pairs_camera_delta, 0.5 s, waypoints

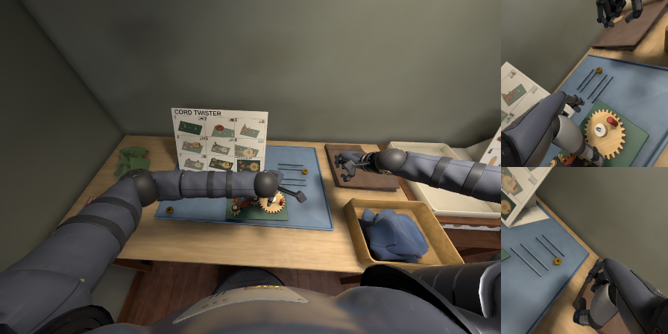R 357 22 671, 0 61 80, -11 -79 60, 18, tips 17 24 106, 17 70 108, 6 43 74, -10 40 66, -21 39 60. L 92 95 658, 0 61 79, -40 73 -56, 94, tips 16 10 124, 21 -103 125, 4 -94 126, -10 -40 66, -21 -39 60. Camera 691, 0 -61 -79

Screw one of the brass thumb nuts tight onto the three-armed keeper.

R: position x=+0 y=+0 z=+0 grip=+1 thumb thumb_x=+0 thumb_y=+0 thumb_z=+0 index index_x=+0 index_y=+0 index_z=-1 middle middle_x=+0 middle_y=+0 middle_z=+0 ring ring_x=+0 ring_y=+0 ring_z=-1 little little_x=+0 little_y=+0 little_z=+0 | L: position x=-15 y=-1 z=-3 rotation rx=+0.4 ry=-2.1 rz=-2.7 grip=-14 thumb thumb_x=-1 thumb_y=-9 thumb_z=+0 index index_x=+2 index_y=+13 index_z=+1 middle middle_x=+2 middle_y=+1 middle_z=-1 ring ring_x=+0 ring_y=+0 ring_z=-1 little little_x=+0 little_y=+0 little_z=+0
